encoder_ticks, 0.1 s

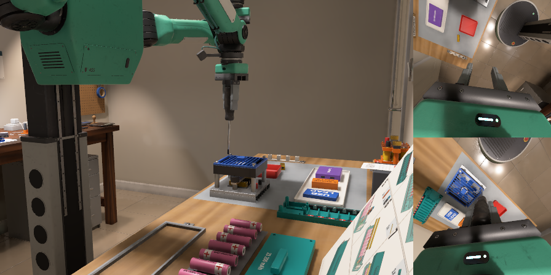R joints 107 -3 -116 94 -72 63 34, 481 119 243, -2 0 -100, -81 58 1, 29. L joints 99 73 -74 129 108 -107 -15, 404 337 441, 0 -1 -100, -96 -28 0, 45. Torso joints 788. Base. Camera 877 -852 309, -43 89 -15, 90 44 -1
3266,2019,724,3120,1229,2764,2433,29,3177,2880,1206,3514,3281,832,1876,45,788,0,0,2048

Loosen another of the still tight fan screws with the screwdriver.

3244,2030,746,3121,1198,2784,2140,0,3176,2880,1205,3514,3280,833,1876,45,789,0,0,2048
